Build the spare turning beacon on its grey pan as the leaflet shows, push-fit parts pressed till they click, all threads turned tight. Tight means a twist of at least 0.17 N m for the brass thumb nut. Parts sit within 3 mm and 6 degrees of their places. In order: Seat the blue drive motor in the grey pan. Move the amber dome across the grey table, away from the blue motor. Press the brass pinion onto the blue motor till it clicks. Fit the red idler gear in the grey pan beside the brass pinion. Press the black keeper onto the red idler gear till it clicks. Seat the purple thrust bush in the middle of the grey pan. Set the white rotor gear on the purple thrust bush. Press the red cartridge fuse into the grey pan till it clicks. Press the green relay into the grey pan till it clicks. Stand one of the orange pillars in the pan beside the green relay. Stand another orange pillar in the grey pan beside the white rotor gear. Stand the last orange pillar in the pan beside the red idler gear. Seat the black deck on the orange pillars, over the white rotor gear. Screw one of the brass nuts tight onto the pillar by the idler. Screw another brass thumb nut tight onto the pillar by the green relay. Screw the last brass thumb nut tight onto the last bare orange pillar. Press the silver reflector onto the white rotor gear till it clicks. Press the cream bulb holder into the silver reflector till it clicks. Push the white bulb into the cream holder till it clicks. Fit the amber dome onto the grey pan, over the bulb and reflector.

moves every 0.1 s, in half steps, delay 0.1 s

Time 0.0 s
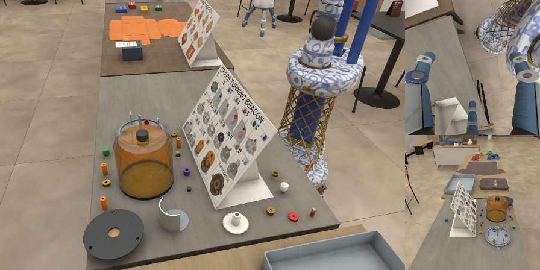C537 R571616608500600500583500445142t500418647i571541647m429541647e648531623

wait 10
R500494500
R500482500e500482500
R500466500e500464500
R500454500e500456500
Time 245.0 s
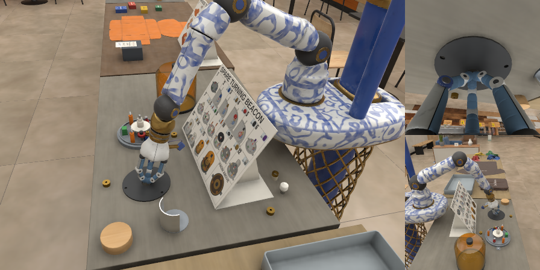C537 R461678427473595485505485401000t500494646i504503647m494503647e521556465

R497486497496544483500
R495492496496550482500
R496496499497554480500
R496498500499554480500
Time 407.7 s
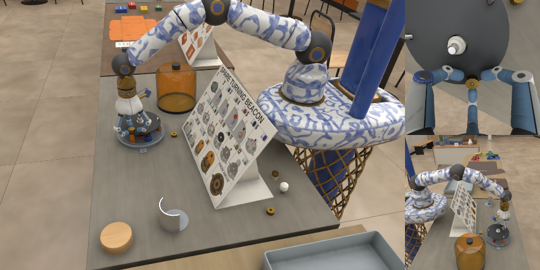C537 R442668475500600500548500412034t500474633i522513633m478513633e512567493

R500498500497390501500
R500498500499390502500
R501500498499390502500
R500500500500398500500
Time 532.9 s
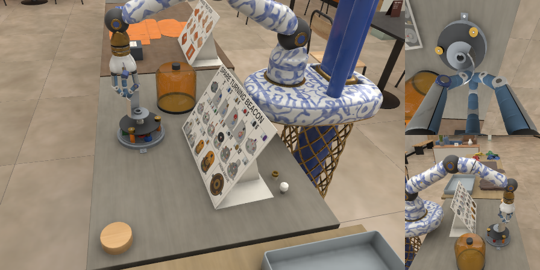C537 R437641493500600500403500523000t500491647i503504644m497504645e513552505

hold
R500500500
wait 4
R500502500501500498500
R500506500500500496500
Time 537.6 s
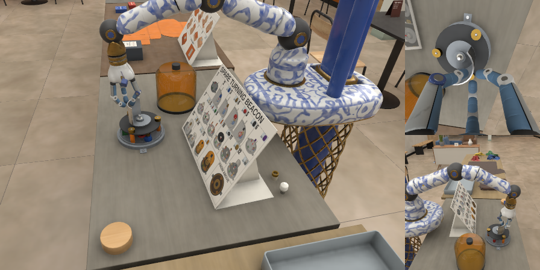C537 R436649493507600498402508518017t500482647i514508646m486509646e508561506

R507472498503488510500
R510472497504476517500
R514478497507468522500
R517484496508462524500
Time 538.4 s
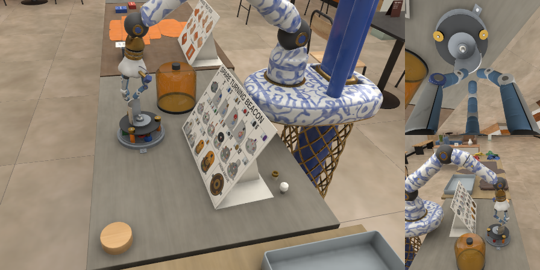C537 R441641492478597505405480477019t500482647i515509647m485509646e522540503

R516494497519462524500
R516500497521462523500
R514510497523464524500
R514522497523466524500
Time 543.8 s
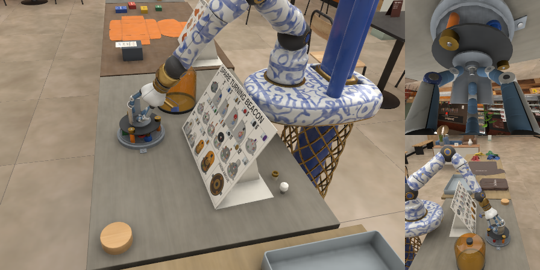C537 R447657489443581514441471425044t500462650i527509648m480512646e536544475

R530422488506494496500t500510497i500504499
R552426475510488491500t500513497i492502499
R571436465515482489500t500509498i491501499
R583446461518480487500
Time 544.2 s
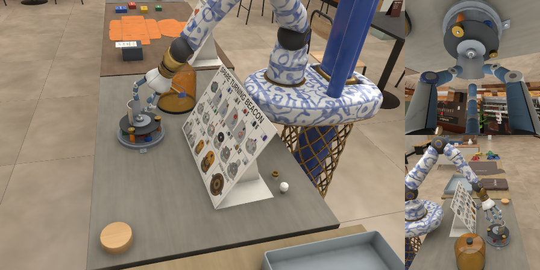C537 R455643486446583514445477420039t500471647i526513647m478513647e543534480

R587456456518480486500
R587460456518478486500
R589462457516478485500
R589460457516478485500
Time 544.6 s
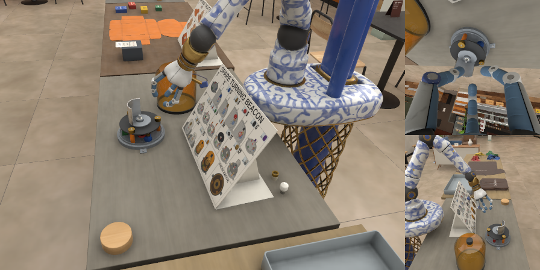C537 R473633476451585517457493410036t500474647i523513647m478513647e557524485

R589460457516478485500
R586462458516478485500
R588462458517478483500
R589460457515478482500
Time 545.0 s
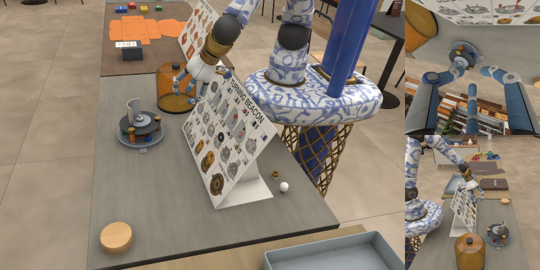C537 R492624467457588519473508404036t500474647i523513647m478513647e567517492

R589460457515478482500
R589462457515476484500
R587462456515476484500
R587460456513478482500
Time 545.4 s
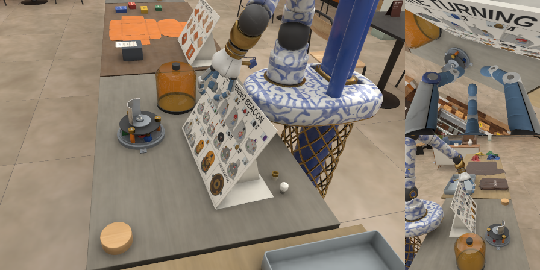C537 R511616458463590522491520402036t500474647i523513647m478513647e574514498

R589460457513478482500
R589460457513476483500
R590460455513476483500
R588460454511476483500
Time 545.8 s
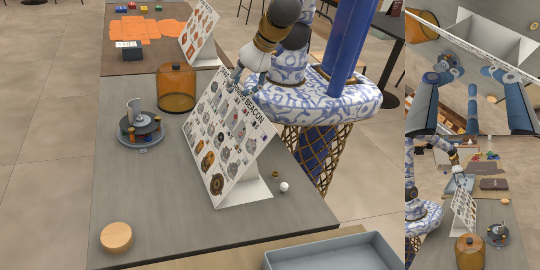C537 R530607449470592525511529405036t500474647i523513647m478513647e577513500

R587462456511476481500
R589462457511476481500
R589464457511476483500
R589470457509476482500
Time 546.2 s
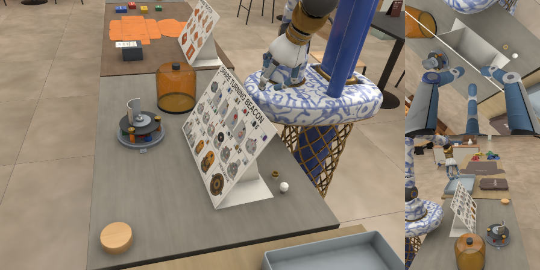C537 R549598439477593527531534411036t500474647i523513647m478513647e580514498

R578498463508478484500
R560542471507484488500
R537580482504490491500
R515600493e505518459
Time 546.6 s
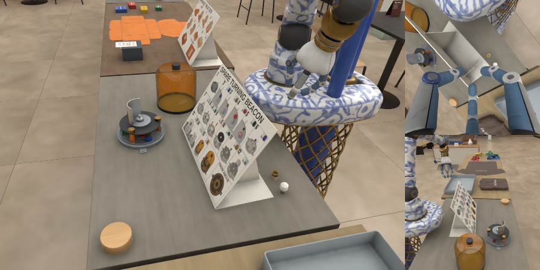C537 R565605432482594530547535419036t500474647i523513647m478513647e581517488

R503606499
R499608502
R499608502
R499608502
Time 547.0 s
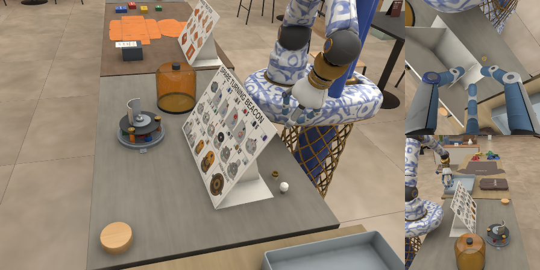C537 R565625431483594530548535419036t500474647i523513647m478513647e582521481

R499606502
R500606500
R501606503
R500602500
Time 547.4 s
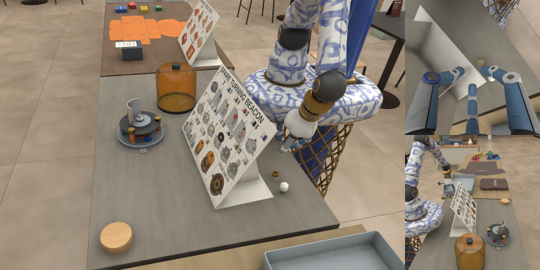C537 R565649431483594530548535419036t500474647i523513647m478513647e580529469

R500588500e506548451
R500568500
R500544500
R499524502
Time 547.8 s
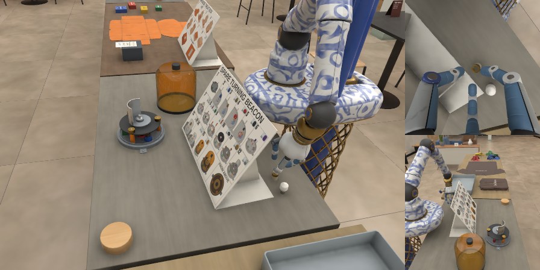C537 R565667431483594530548535419036t500474647i523513647m478513647e581540458

R499510502
hold
hold
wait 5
R499508504
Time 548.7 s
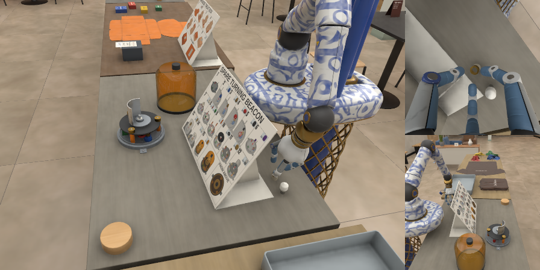C537 R565669431483594530548534419036t500474647i523513647m478513647e581542456

R498518506
R497532507499500502500
R497542507
R498538506
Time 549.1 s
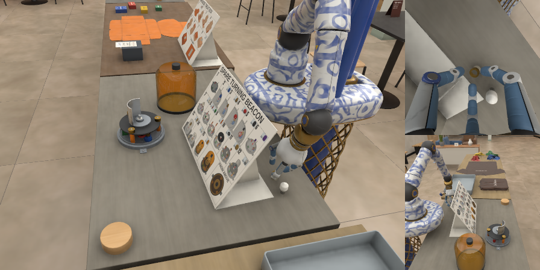C537 R565673432483594529548534419036t500474647i523513647m478513647e581544455

R499526502
R500512500
hold
hold
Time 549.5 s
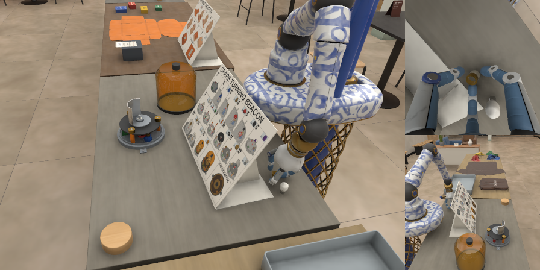C537 R565679433483594529548534419036t500474647i523513647m478513647e581548452

hold
Rt500505500i495497500m505497500
hold
R500500500500498500500t500505500i495497500m505497500
Rt500505500i495497500m505497500
Rt500505500i495497500m505497500
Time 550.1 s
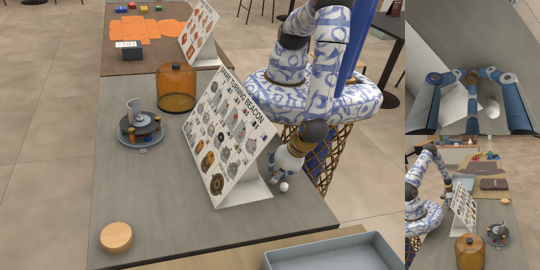C537 R565679433482594529548534419026t500479647i518510647m482510647e581548452

R499500502500498500500t500505500i495497500m505497500
Rt500502499i497498498m503498498
Rt500505497i493496496m507496496
R500500500503498499500t500508496i489494494m511494494
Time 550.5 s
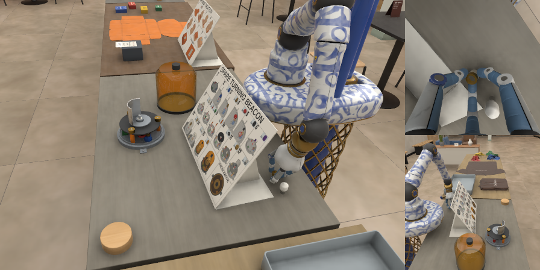C537 R565679433482594529549534420019t500482647i516509648m485509648e581548452

R500496500t500509496i488494494m512494494
R500486500500502500500
R502470501499506502500m511494494
R500444500t500507497i488493494
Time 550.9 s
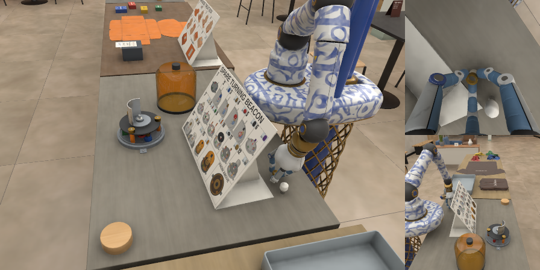C537 R565678433482594530550535420017t500483646i515509647m486508647e581547452

R500424500
R500406500500500500500
R500394500
R500388500
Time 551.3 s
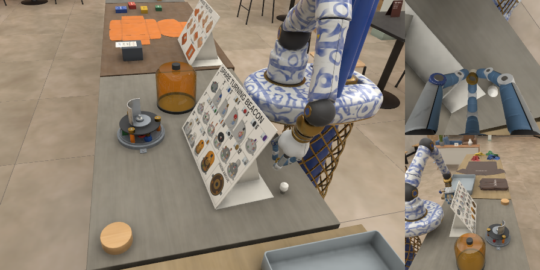C537 R565662433482594529548534419017t500483646i515509647m486508646e581537461

R500388500
R500390500
R500388500e509460561
R501388498
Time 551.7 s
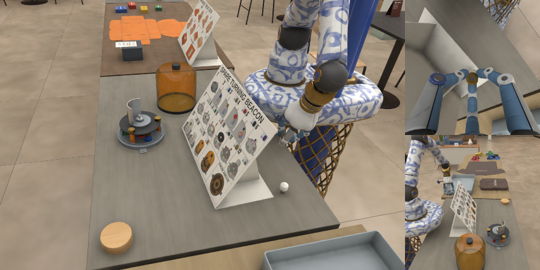C537 R565638433482594529548534419017t500483646i515509647m486508646e581524475

R500388500
R493390502
R480396507500496500500m511496495
R449430521501492498500
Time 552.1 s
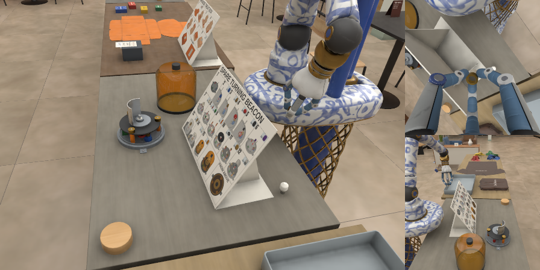C537 R564614433482594529548534419017t500483646i515509647m486508646e582518487

R418466537501488498500
R402496544500486500500
R401512546500486500500
R401520546500484500500
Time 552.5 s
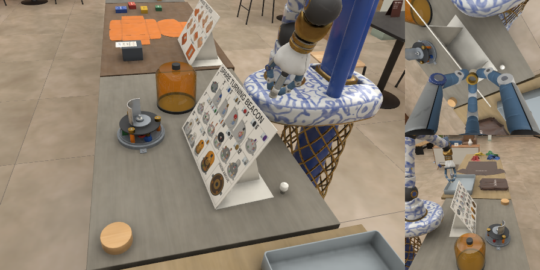C537 R547605442481594527556533424017t500484646i515508647m486508646e578514497

R401522548498484499500
R401522548498486499500
R401520548499486502500
R401520546499484502500
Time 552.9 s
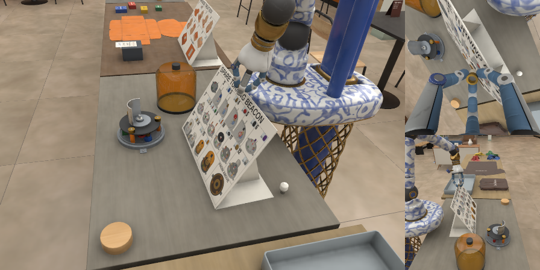C537 R528609451480595524563532429017t500484646i515508647m486508646e575513500

R401520546499484502500
R401522548499484502500
R399522547499484502500
R400522546497486501500e467512485
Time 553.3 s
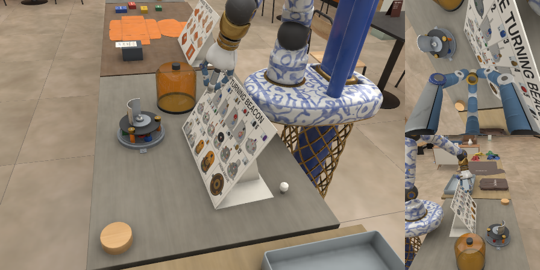C537 R504615463476595521572532438017t500484646i515508647m486508646e567515499

R401522546499486502500
R401520546499484502500
R399520547499484502500
R400522546499484502500
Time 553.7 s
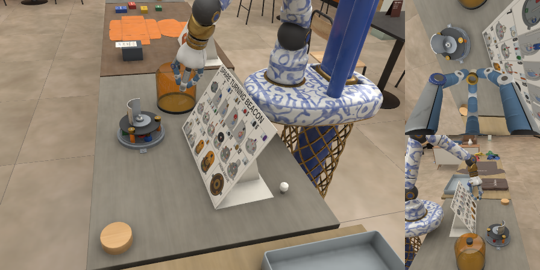C537 R485619472475595518578531445017t500484646i515508647m486508646e560517497

R401522546499484502500
R401524546499486502500
R402528544499486502500
R411546539499486504500
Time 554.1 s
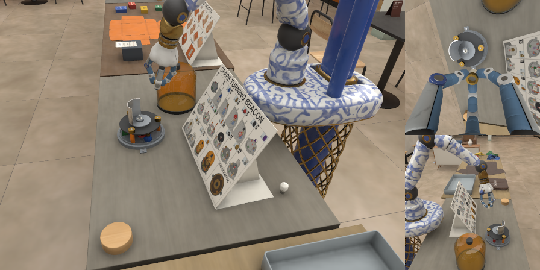C537 R464623482473595515583531454017t500484646i515508647m486508646e546523497

R425564534499488504500
R454584519
R483596506499498502500
R498584499
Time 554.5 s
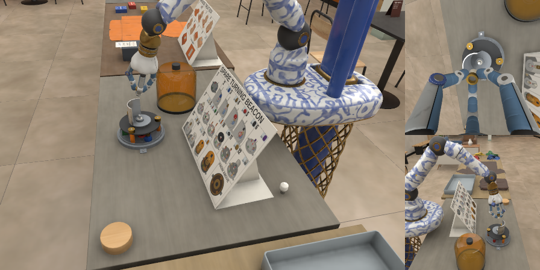C537 R448637490471595513587531461017t500484646i515508647m486508646e532533498

R501562498
R501538498
R501520498
hold
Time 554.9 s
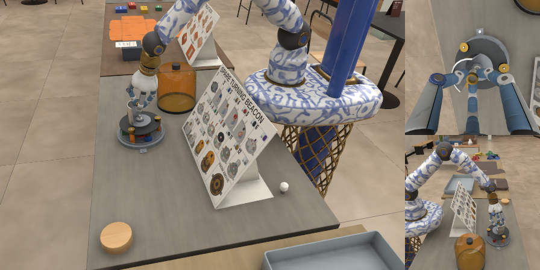C537 R448651490471595513587532461017t500484646i515508647m486508646e526539495

hold
hold
R500500500
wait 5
R500502500
R500506500e499504491
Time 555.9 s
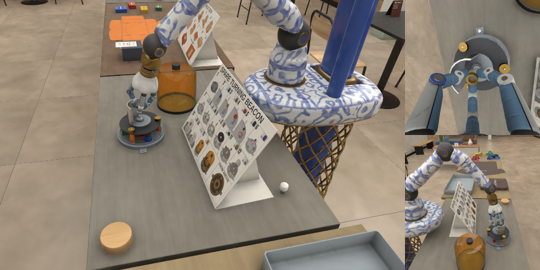C537 R448652490471595513586532461017t500484646i515508647m486508646e526539495

R500508500
R499510502
R499510502
R499510502
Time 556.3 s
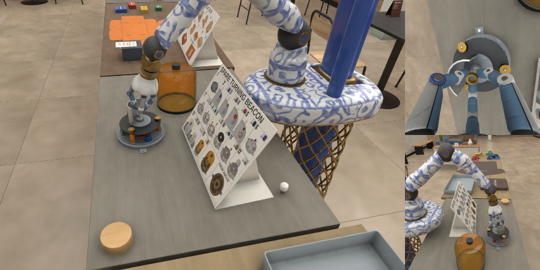C537 R448654490471595513586532461017t500484646i515508647m486508646e526540494

R500508500
R500506500i487493493m510496495
R500504500
R502504501
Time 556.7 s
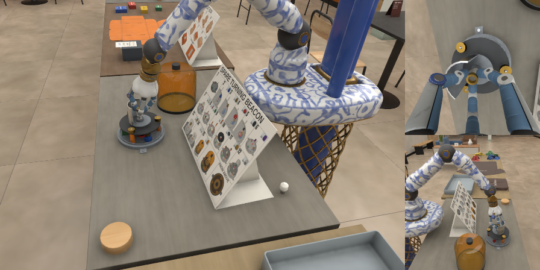C537 R448655490471595513586532461017t500484646i515508647m486508646e525541494

R502504501
R500504500
R500504500
R499506502
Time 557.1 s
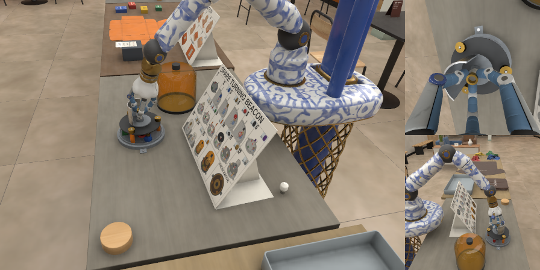C537 R448656490471595513586532461017t500484646i515508647m486508646e525542493

hold
hold
hold
Rt500503499i494497497m505498498
Rt500501500i499500500m501500500
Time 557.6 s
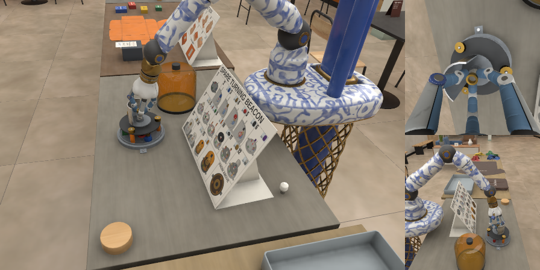C537 R448657490471595513586532461017t500483646i515508646m486508646e524542493

R500502500500498500500t500499500i501500500m499500500
Rt500498500i501501500m499501500
R500502500503498499500t500498500i501501500m498501500
R500500500t500497500i502501500m498502500
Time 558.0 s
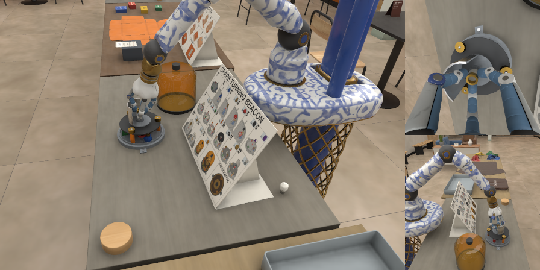C537 R448657490471595512587532462021t500481647i516509647m484509646e524542494

R500490500500500500500m498502500
R499478502496502499500i502501500m498501500
R497476501493502485500
R495476502489502472500
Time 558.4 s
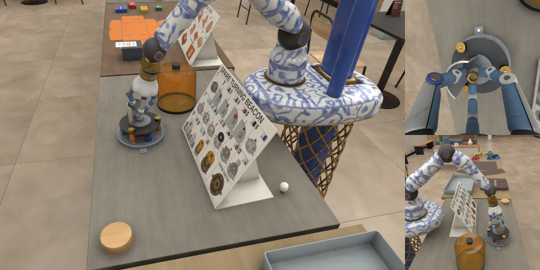C537 R448654490473595512587530461026t500479647i518510647m482511646e525541494

R495484502488500474500
R497492501490500481500t500499500
R498498499495500490500m499500500
hold
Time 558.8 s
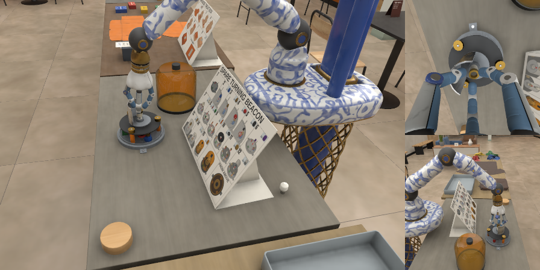C537 R447652490489599505591512460027t500478647i519511647m482511646e520543503

hold
hold
Rt500505500i495497500m504498500
hold
R500498500498498499500t500505500i495497500m504498500
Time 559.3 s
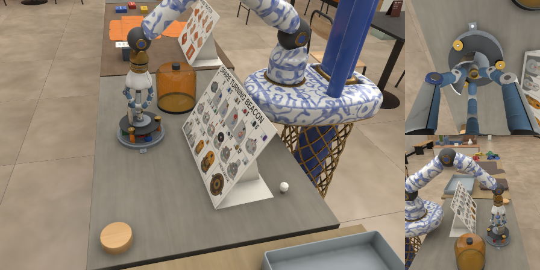C537 R447652490489599505591512460026t500479647i518510647m482510647e519544503

Rt500505500i495497500m504498500
Rt500505500i495497500m504498500
Rt500505500i495497499m504498500
R502502501500498500500t500505500i494497499m505498500
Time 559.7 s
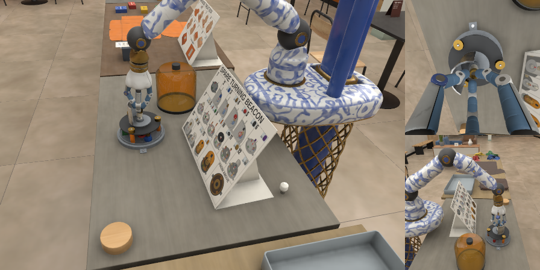C537 R447651490490599504591511460011t500487647i511506647m487507647e519544504

R502504501t500505500i495497500m505497500
R500504500t500505500i496498500m505497500
R500504500t500505500i496498500m500500499
R499506502t500504498i495497497m505497497
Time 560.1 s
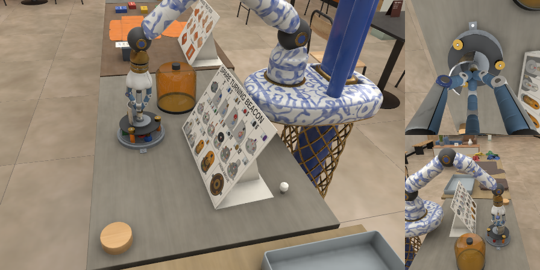C537 R447652490490599504591511461001t500491647i507504647m491505647e519544504

R499508502t500505496i493495494m507496495
R500508500i493496495
R500510500t500506496i493496495m507495496
Rt500505497i494496496m506496497
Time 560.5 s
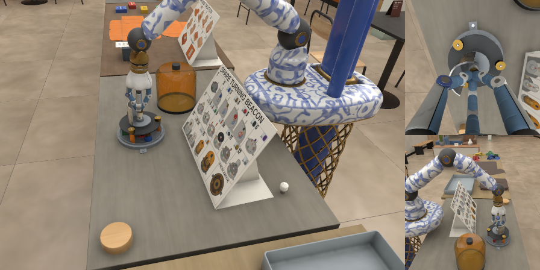C537 R447652490489599504591511461000t500491646i505503646m492505645e519544504

R502510501
R502510501
R502512501
hold
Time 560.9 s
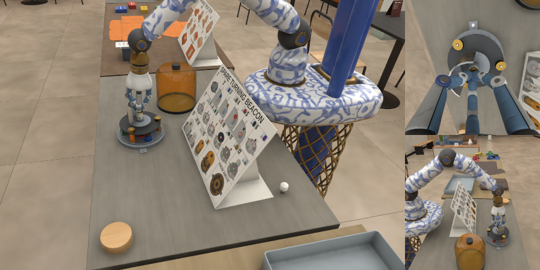C537 R447653490489599504591512461000t500491646i505502646m493504645e518544504

R501514503
R501516503
R501518503
hold
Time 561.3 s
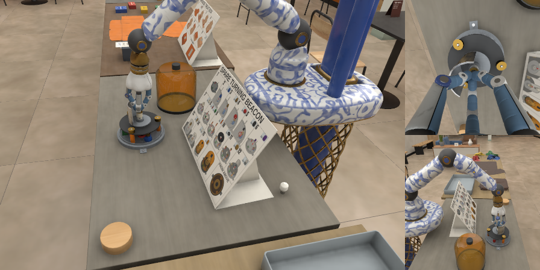C537 R447653490489599504591512461000t500490646i505502646m493504645e518545504

R503520503
R503522503
R503522503
R503524503
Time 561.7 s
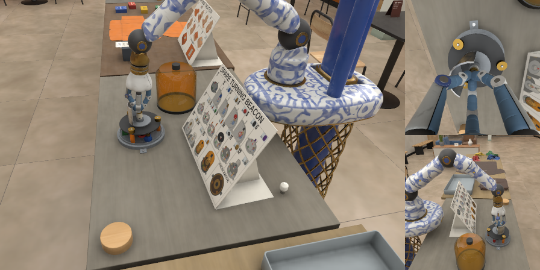C537 R447653489488599504591512461000t500490646i505502645m493503645e518545504

R503526503
R503526503
R502528505
R502522507
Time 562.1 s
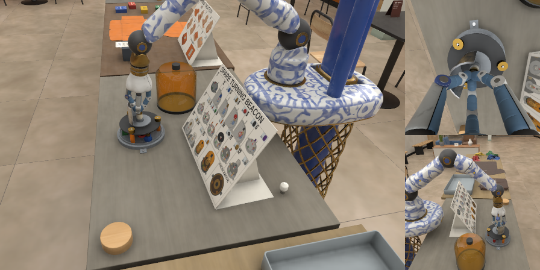C537 R447655489489599504591512461000t500490646i505502645m492503645e518546503

R504524508t500508497i493497497m508497497
Ri492497496m509496496
Rt500509496i491496495m510496495
Rt500510495i490495494m511495494
